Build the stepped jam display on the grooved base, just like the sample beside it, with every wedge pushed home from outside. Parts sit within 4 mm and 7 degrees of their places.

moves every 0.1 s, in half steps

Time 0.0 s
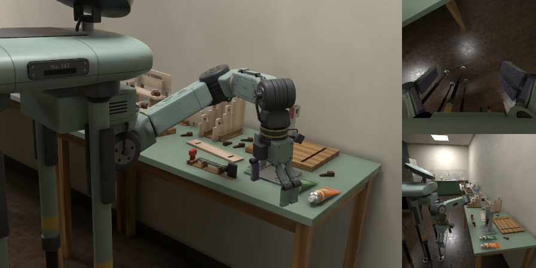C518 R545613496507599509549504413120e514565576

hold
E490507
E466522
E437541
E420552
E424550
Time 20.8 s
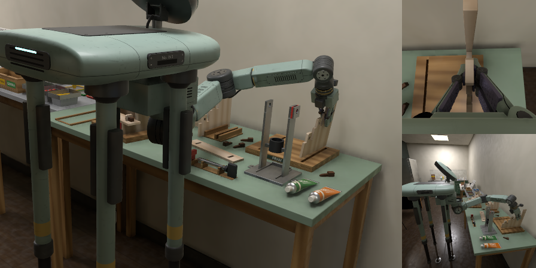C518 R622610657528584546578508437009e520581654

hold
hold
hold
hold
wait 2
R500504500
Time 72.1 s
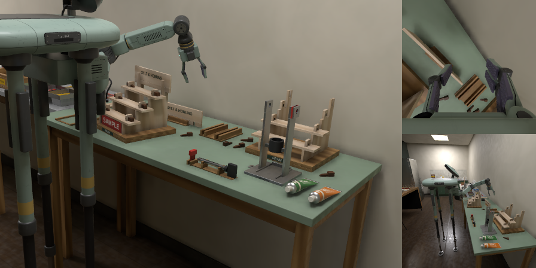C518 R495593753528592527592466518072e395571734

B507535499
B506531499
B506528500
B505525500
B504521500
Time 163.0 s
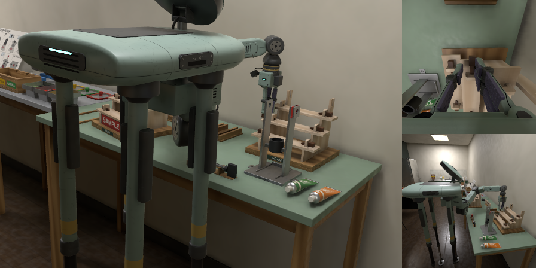C518 R568606675500600500564500577026e481563660

R500494492500582500517
R500500500500602500500
R500502500500608500513e509542519
R500502500499608501500
R500502500499606501516e504510504
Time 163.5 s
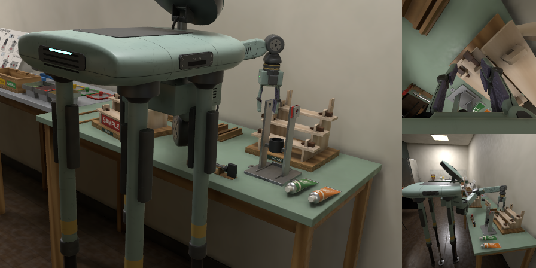C518 R568606674500600500600500509050e482571664

R500500500500606500500
R500498500500602500500e500500500
R500500500500566500500
hold
hold
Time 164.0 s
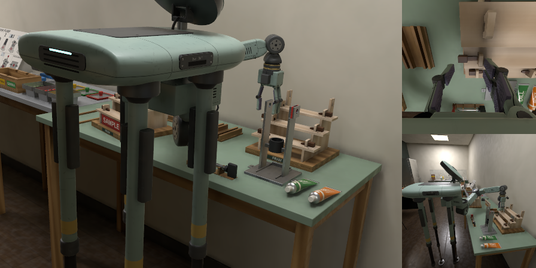C518 R568606674500600500578500437062e482571664

hold
R505510506
R511518509499500499500
R512522510
R511520509500500500488
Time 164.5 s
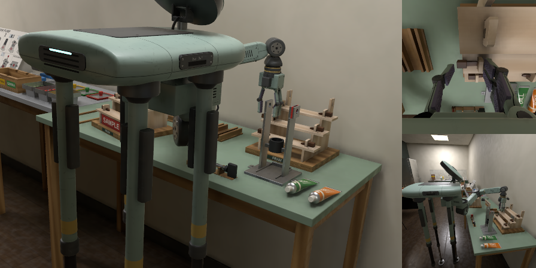C518 R570609676500600499578499437063e483573665

R508512503
R507506499500500500478
R507500496
R509500495500500500469
R510500493
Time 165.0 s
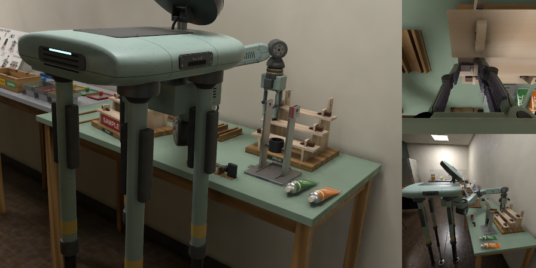C518 R572610675500600499578500437033e485573665

R509500492
hold
R501500499
hold
R500500500501500499510
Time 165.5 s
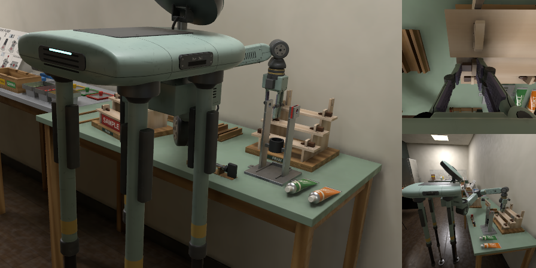C518 R573610674500600500578500438030e486573665

R500500500500500497508
hold
hold
R500498500
R500480500
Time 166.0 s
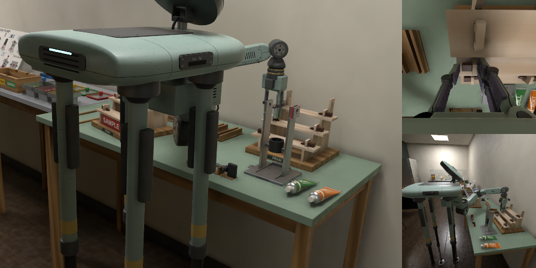C518 R573610674501600500578499438039e486573665

R499460499
R495450494
R491452490
R492470494
hold
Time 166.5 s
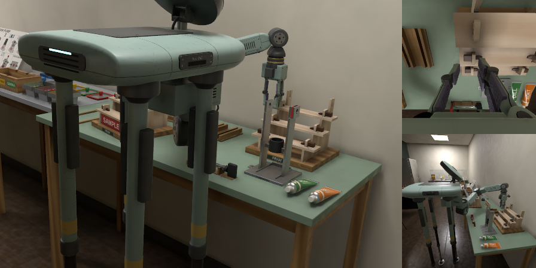C518 R571599673501600500578499438039e486568663

hold
hold
R489484515509502495500
R474470534519504488497
R456478556526506484500
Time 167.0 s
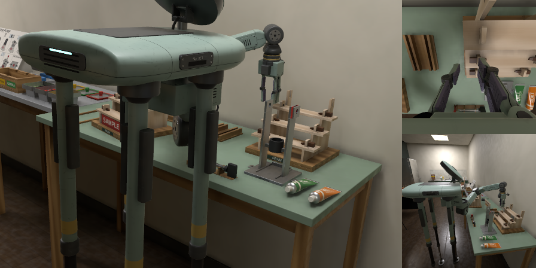C518 R568595678507599508577500436037e482567662

R446498571529508484500
R444516581527508489500
R442524582524508491500
R448528574519506497500
R456526562514506501500
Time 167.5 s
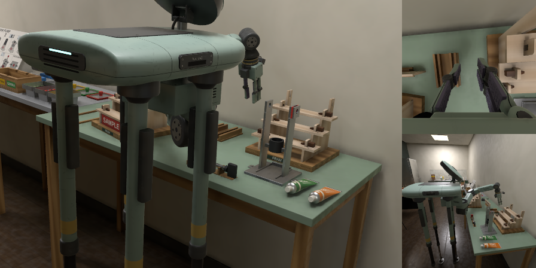C518 R554600698516595528573508432036e463574659

R476516536508504500500
hold
hold
hold
hold
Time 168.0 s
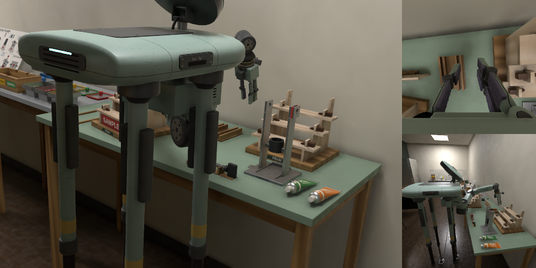C518 R552602701516594530572510431036e460576659

B500502500
B500505500
B500508500
B501512500
B502515500
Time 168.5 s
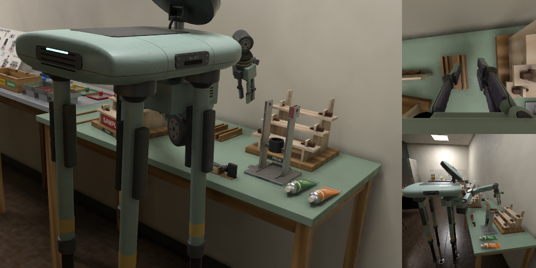C518 R549601703516594531572510431036e458575661

B502519500
B502522500
B502525499
B502528499
B502531499
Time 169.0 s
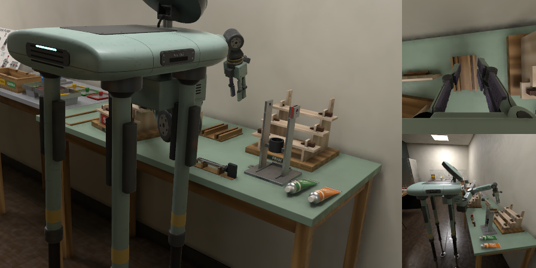C518 R540602712516594530572510431036e450575669

B503533500
B503535500
B503537500
B503540499
B503541499
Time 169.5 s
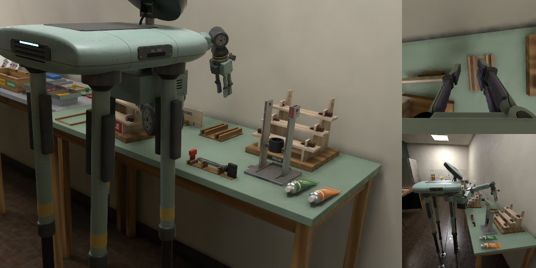C518 R526602726516594530572510431036e436575682

B504543499
B504544500
B504544500
B504546500
B504547499
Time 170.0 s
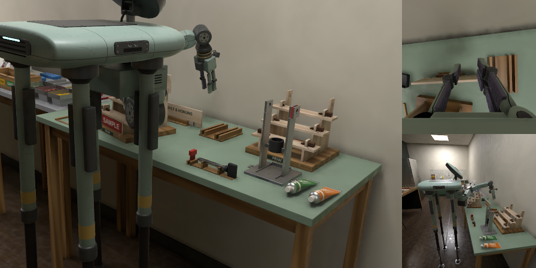C518 R509602742516594530571510431036e419575699

B504547499
B504547499
B504546499
B503546499
B503545500
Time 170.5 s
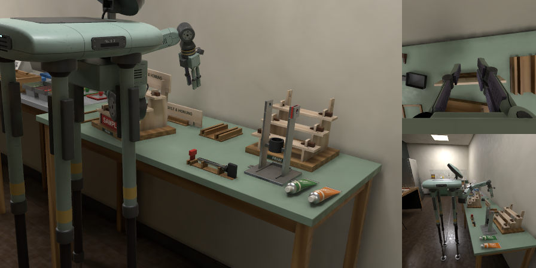C518 R492602758517594530571510431036e402575716

B504544500
B504543500
B503540499
B503538499
B503537499
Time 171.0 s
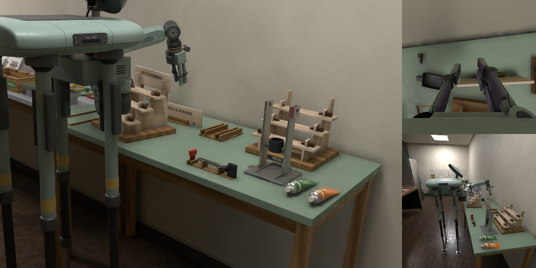C518 R477601773517594530571510430036e386576731

B503534500
B503532500
B503530500
B502526500
B502523500
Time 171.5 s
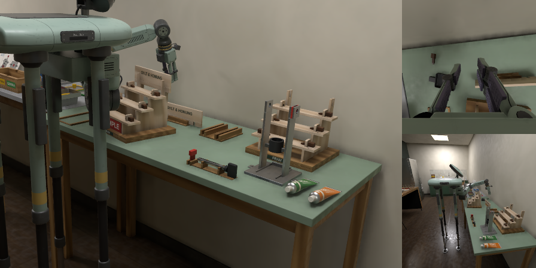C518 R465602785517594530571510430036e374576743

B501520499
B501517499
B501514500
B501510500
B501507500
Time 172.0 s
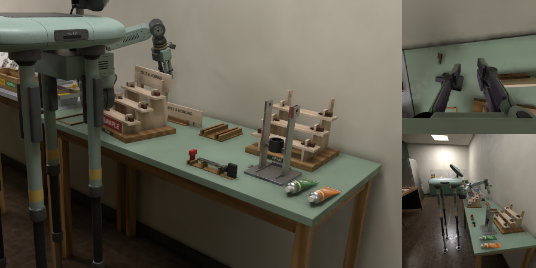C518 R460602790517594530571510430036e368576749

hold
hold
hold
hold
hold
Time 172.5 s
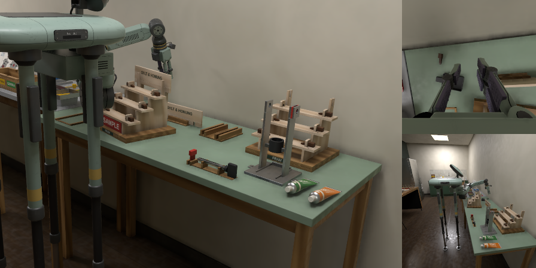C518 R460602790517594530571510430036e368576749

R482514525503502500500
R466528551506504503497
R455540569504506504500
R452546575503506503500
R454552573498506504500
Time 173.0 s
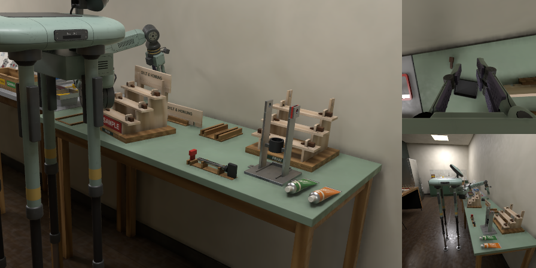C518 R450611805516594532568513428033e364581749

R454554573493506504500
R458560572487508504500
R461560567483510502500
R467562555480510499500
R477554540482508498500
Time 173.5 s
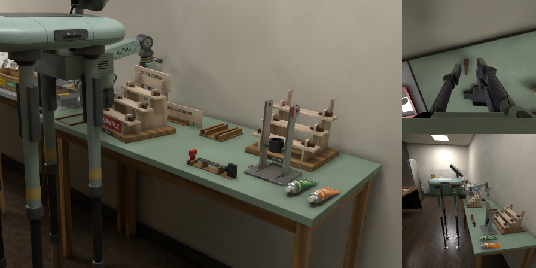C518 R440626822516597516561503421033e366590752

R488534522487504498500
hold
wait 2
R500500500
hold
hold
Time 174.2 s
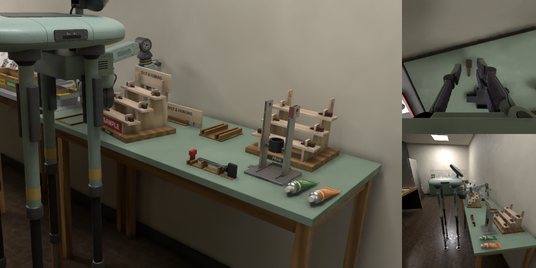C518 R439629823517598512560499420033e368592753

R500522500
R500544500501502501500
R501550501
R501538501
R500534500
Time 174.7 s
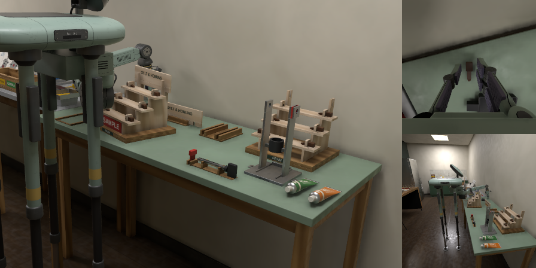C518 R440638824517598513560500420033e367596753

R499528499
R500518500
hold
hold
R500500500500500500468
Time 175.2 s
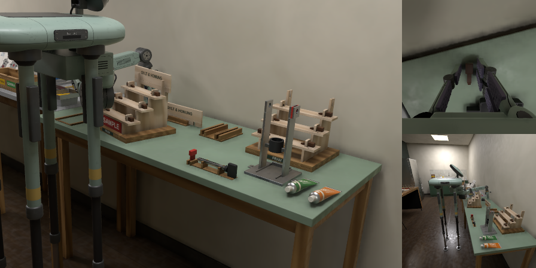C518 R440642824517598513560500420033e367598753

hold
hold
hold
hold
hold
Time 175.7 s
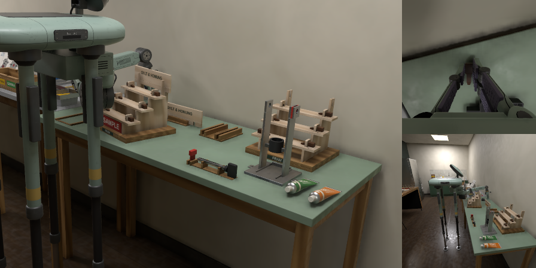C518 R440642824517598513560500420016e367598753

hold
hold
R500496500
R500482500
R500466500
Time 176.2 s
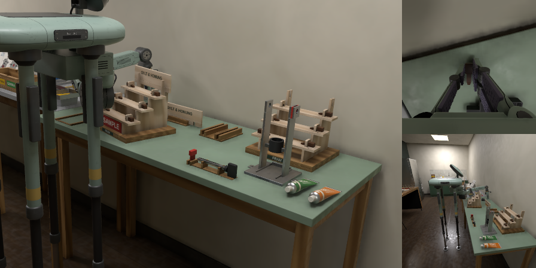C518 R439640824517598513560500420015e367597753

R501458499
R501462499
R500476500
hold
hold
